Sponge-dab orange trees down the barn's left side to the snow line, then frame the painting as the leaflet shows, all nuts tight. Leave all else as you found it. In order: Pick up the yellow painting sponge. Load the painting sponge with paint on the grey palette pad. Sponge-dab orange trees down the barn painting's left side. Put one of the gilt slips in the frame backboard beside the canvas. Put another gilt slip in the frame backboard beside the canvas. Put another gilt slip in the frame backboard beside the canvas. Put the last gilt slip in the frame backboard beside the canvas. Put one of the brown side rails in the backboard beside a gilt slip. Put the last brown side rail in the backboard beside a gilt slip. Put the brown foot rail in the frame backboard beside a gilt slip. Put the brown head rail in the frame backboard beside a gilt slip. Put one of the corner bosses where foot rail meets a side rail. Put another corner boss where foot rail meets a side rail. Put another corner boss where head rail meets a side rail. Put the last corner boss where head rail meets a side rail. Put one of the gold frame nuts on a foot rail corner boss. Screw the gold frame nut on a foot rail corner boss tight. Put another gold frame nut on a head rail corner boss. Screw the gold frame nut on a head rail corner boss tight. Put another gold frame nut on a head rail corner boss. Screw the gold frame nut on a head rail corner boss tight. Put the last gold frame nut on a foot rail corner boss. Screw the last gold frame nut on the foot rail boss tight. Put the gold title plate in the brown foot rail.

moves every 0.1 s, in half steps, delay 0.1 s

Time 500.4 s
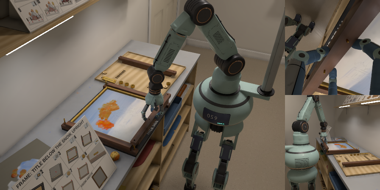C536 R515755555499600500411499545057t500485647i540524646m459525646e559617564

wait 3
R501502497
R501506497
R499506498
R499502498503498501500
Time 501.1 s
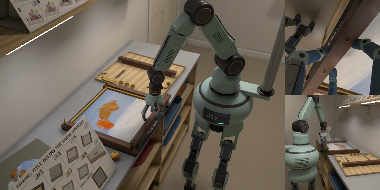C536 R515756554499600500411499545057t500485647i540524646m459525646e558618564

R501500502
R502500503500500500500
R502500503
R501500502500502500500
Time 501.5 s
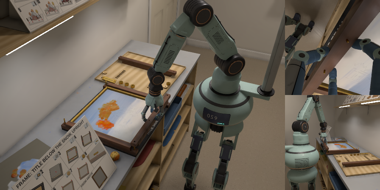C536 R515756555499600501410499544057t500485647i540524646m459525646e558618563

R501500497
R500500496
R499502498
R501506502
